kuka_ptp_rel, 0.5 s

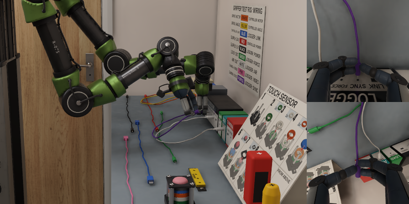R joints -16 11 110 -38 -111 -70, 579 -146 131, 45 12 -88, 16 96 21, 3, tips 0 -10 126, 12 9 130, -12 11 131. L joints -10 32 65 -40 -100 -89, 655 196 42, 0 0 -100, 3 100 0, 4, tips 0 12 127, 12 -9 129, -12 -10 130. Torso joints 675. Base. Camera 377 -1596 527, 4 97 -23, 100 -4 1

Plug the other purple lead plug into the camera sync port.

R: PTP_REL {A1 0.03, A2 0.09, A3 -0.19, A4 0.03, A5 0.05, A6 0.02}
R: GRIP(0.0)
L: PTP_REL {A1 0.27, A2 2.53, A3 -4.40, A4 0.20, A5 1.56, A6 0.99}
L: GRIP(0.0)
L: SET_thumb({thumb_x 0.0, thumb_y -0.9, thumb_z -1.2})
L: SET_middle({middle_x 0.0, middle_y 0.6, middle_z -1.1})
